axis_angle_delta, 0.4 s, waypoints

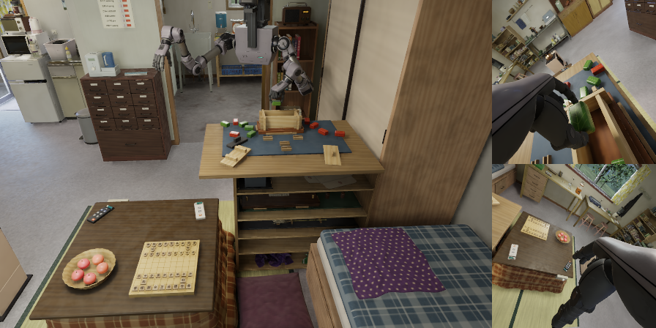R 593 -425 391, 0 0 -100, 100 0 0, 96, tips 15 -12 123, 26 105 124, 5 106 125, -16 106 122, -40 102 103. L 464 288 200, 0 0 -100, -51 86 0, 33, tips 15 -14 124, 23 -79 125, 5 -44 67, -12 -42 59, -28 -39 53. Base. Camera 2349 764 914, -80 -29 -52, -34 94 -1

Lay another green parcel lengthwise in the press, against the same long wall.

right position: 0.0 0.0 0.0; thumb: 0.0 0.0 0.0
left position: -0.5 -1.0 -7.1; rotation: -0.21 0.77 -0.60 0.4; gripper: 1.8; thumb: 0.1 -0.6 -0.1; index: -0.1 0.5 0.0; middle: 0.0 0.0 0.0; ring: 0.0 0.0 0.0; little: 0.0 0.0 0.0
base: 0.0 0.0 0.0
